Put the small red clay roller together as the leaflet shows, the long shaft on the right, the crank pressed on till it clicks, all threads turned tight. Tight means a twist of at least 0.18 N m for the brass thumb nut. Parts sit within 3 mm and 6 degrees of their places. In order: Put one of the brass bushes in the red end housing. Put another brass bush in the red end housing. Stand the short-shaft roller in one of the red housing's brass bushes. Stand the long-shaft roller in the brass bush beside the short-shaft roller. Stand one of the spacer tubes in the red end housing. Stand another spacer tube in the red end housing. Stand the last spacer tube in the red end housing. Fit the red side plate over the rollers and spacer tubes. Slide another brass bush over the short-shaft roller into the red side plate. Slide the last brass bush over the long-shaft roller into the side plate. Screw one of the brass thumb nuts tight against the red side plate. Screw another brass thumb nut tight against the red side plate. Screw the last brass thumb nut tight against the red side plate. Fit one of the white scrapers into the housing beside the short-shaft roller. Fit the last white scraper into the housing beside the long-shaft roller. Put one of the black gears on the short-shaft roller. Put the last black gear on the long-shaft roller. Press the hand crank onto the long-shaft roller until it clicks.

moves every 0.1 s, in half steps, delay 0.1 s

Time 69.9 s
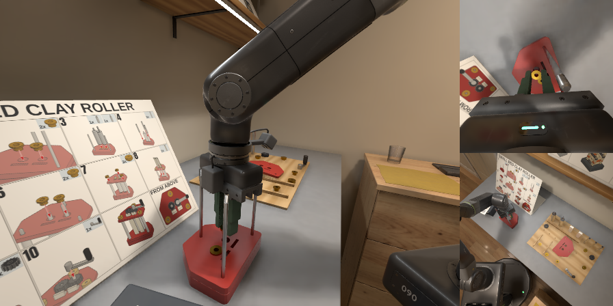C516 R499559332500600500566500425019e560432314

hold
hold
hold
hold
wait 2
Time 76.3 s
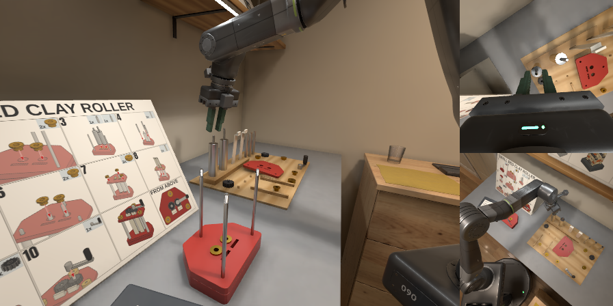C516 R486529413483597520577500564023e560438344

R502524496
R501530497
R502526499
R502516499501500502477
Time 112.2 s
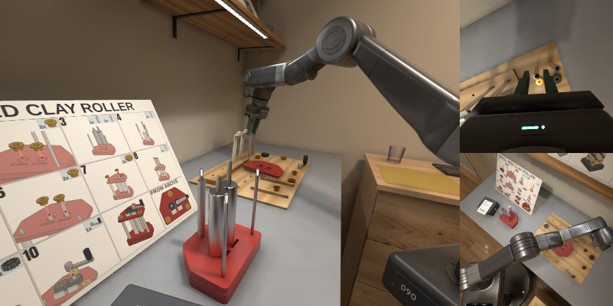C516 R523544485482597518571500571028e566467389

hold
R501500497
hold
hold
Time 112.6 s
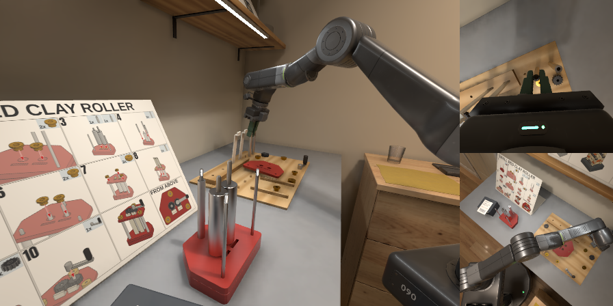C516 R523546485481596519571500571012e566468390

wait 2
R502486499
R502472496
R501450495
R501436486
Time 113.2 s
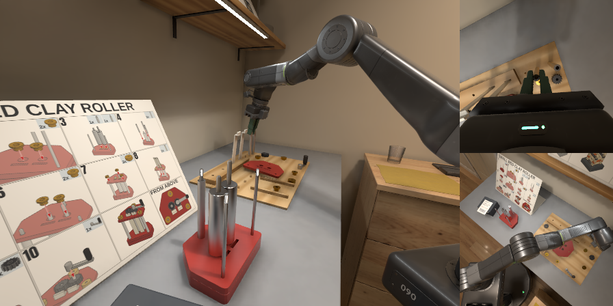C516 R523542485481596519571500571012e567467389

R499434459500498500500
R498446429499494498500
R497454398499490498500
R493462377500490500500
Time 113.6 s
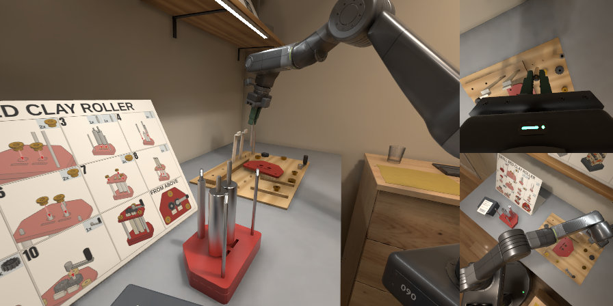C516 R523530475481597518569500573012e569457382

R490468367500490500500
R487470366498488501500
R487472369497488499500
R486472367499488498500
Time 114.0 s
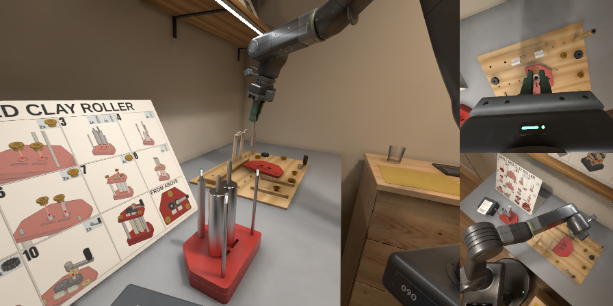C516 R520523447479596517563500578012e574439362

R483472367500488500500
R483470367498488501500
R484470368498490501500
R484472368500490500500
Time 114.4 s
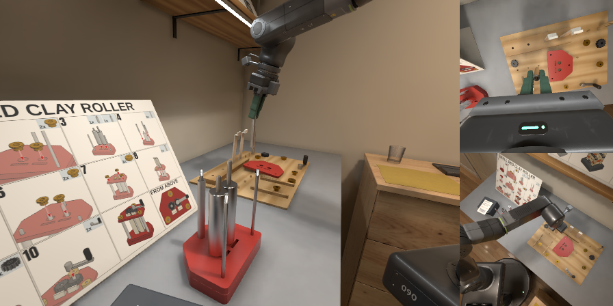C516 R517517418478596515556500583012e581428343

R481472368500488500500
R479470369497488499500
R479470369497488499500
R479470369500488500500
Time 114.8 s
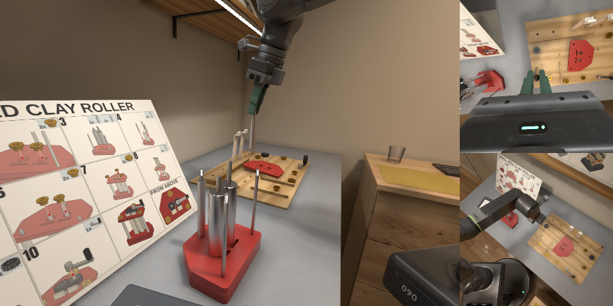C516 R513511390477596513549500587012e590421327

R479468369500488500500
R479468369498488501500
R477470368498488501500
R475470369498488501500
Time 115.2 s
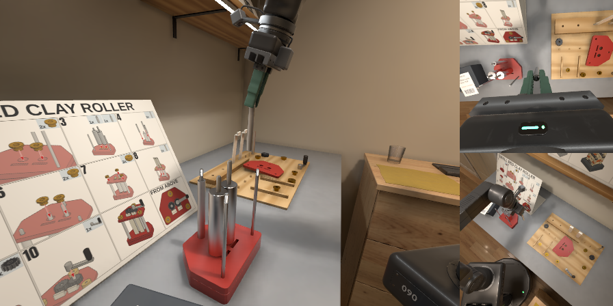C516 R509505362476596511541499591012e600419316

R473468370497488499500
R473470370497488499500
R471476369498488501500
R469482375498490501500
